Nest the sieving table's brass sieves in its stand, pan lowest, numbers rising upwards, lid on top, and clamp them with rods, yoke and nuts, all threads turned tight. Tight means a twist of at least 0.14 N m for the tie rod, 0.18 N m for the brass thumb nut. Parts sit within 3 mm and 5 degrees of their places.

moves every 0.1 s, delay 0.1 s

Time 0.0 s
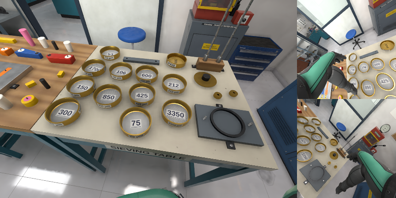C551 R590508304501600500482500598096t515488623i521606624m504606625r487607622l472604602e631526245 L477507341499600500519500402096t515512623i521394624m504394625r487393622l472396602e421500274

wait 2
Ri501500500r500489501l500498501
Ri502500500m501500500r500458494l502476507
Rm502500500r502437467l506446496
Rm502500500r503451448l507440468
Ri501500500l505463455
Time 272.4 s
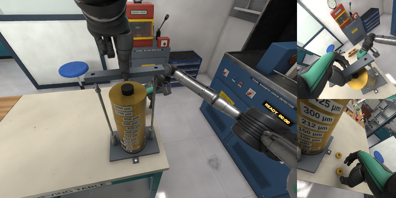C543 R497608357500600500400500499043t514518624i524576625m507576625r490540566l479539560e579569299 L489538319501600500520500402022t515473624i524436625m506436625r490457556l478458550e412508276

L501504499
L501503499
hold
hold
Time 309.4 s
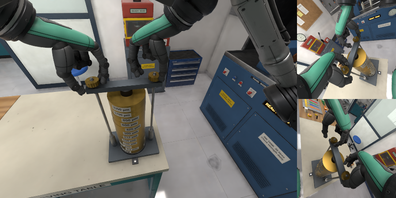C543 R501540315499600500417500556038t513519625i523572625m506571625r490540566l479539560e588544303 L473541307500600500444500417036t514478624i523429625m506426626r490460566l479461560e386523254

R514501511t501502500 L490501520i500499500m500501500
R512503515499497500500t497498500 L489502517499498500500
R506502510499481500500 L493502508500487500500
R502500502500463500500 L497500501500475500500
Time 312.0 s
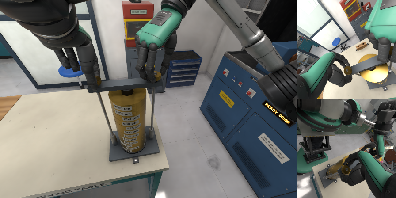C543 R508540320499600500430499429027t515526624i523567625m506569626r490540566l479539560e583538307 L470542313501600500535500406027t515474624i524432625m506432626r490460566l479461560e398511265

R501500500t500503500i501500500 Lt500499500i500499500m500502499
Rt500504500i500501500 Lt502484495i499506498m499509496r500500498l500500499
Rt500507498i499494498m499495498 Lt503472489i498513496m499516494r500500497l500500497
Rt502521493i498486496m499487495r500500498l500500498 Lt503472489i498515496m499516494r500500497l501500497
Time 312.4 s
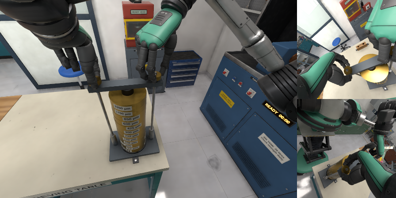C543 R508540320499600500430499429025t515528624i524567626m507570626r490540566l479539560e583538307 L470542313501600500535500406024t515472624i524433625m506433625r490460566l479461559e398511265

Rt503528489i498482495m499483494r500500497 L500499500m500516494r500500497
Ri498484495r500500497l501500497 Lt502473489r500500497l501499498
Rr500500497 Li498515495r500500497l500500498
Rr500500497l501501497 Lr500500497l500500498
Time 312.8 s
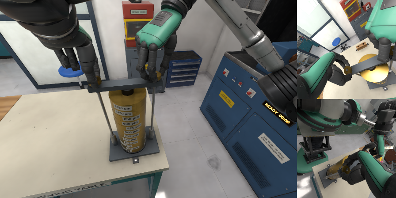C543 R508540320499600500430499429020t516530624i524563625m506568625r490540563l479539557e584538307 L470542313501600500535500406021t516470624i524434625m506434625r490460562l479460556e398511266

Rr500500497 Lt502469487i498517495m500517493r500500497l500500498
Rr500500497l500500498 Lt503465484i498518494m499519492l500499498
Rt502532485i497482493m500482492r500501497l500500498 Lt504461481i497520492m499521490r500499498l500499498
R500500501500504500500t502531486i497483494m500483493l500500498 L500499500500504500500l500499498
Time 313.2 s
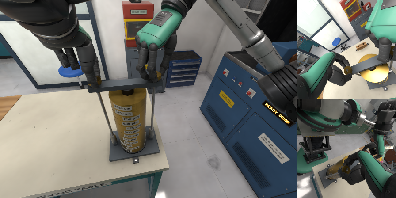C543 R508540320499600500430499429020t516531624i524563625m506568625r491540560l479540554e584538307 L470542313501600500535500406021t516470624i524434625m506435625r490460558l479460553e398511265

R499499501500508500500t501526489i497485495m499485494r499501498l500501498 L500499500500508500500r499499499
R499499501500512500500t502530487i496483494m499483493 L500499500500512500500m500519491r499499499l500499499
R499500501500515500500t503534484i496482493m499481492r500501499l500501499 L500499500500515500500e489504490
R499500502501518500500t504537482i496480492m499479491l500501499 L500499500500518500500
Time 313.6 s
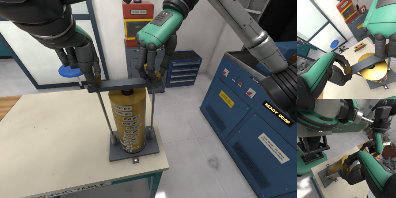C543 R508540320500600499421499438019t515531624i524563625m507568625r490541557l479541552e587539306 L470542314500600500523500403021t516470624i524434625m506435625r490458557l478458551e395513263

R500499502501519500500r500502499 L500499500501519500500t502462481r500498499
R500499503500520500500 L500499500501519500500
R500499503500519500500 L500499500500519499500
R500499503501515500500 L501498500500514499500
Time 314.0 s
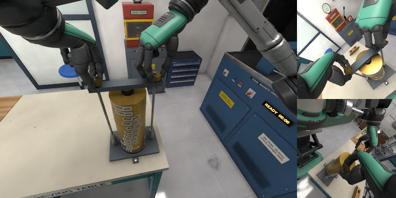C543 R508540319500600499409500458019t515531624i524562625m506568625r490543556l478542551e591539304 L470542314500600500500500400020t516470624i524434625m506435625r490457556l478458551e392516260

R500500503501510500500 L500498500500509500500
R500499504500508501500 L501498500500507500500
R500499504500507500500 L501498500500507500500
R500499504500507500500 L501498500500507499500
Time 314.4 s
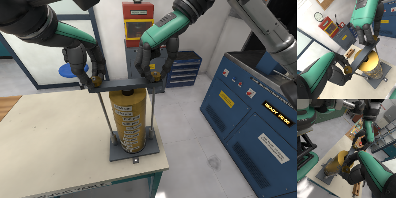C543 R508540319500600499404499473019t515531624i524562625m506568625r490543556l478542551e595539302 L470542314500600500484500401020t516469624i524434625m506435625r490457556l478458551e390518258

R500499504501508500500 L500498500500506499500
R501499504501508500500 L501498500500506500500
R501499504501507500500 L501498500500507500500
R501499504500507500500 L501498500500507500500
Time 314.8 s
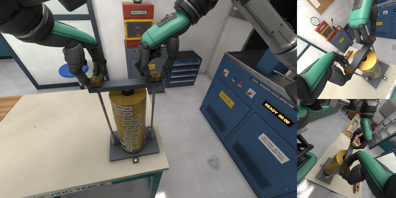C543 R508540319500600500401500483019t515531624i524562625m506568625r490543556l478542551e597538301 L470542314500600500473501404021t516469624i524434625m506434625r490457556l478458551e388520256

R501499504500508500500 L501498500500506500500
R501499504501508500500 L501498500500506500500
R501499504501507500500e507495496 L501498500500507500500
R501499504501507500500e505495497 L501498500500507500500t501463482i497521492
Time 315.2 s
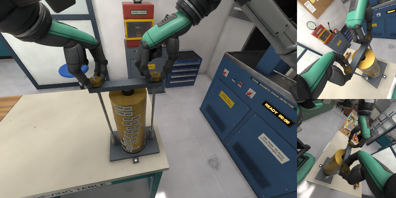C543 R508540319500600499400500491019t515531624i524562625m506568625r490543556l478542551e598538300 L470542314500600501466501406021t516469624i524434625m506434625r490457556l478458551e388521256

R501499504500508500500 L501498500499507499500
R501499504500508500500 L501498500499506499500
R502499504501507500500 L501498500500506500500e498499497
R502499504501507500500 L501498500500507500500
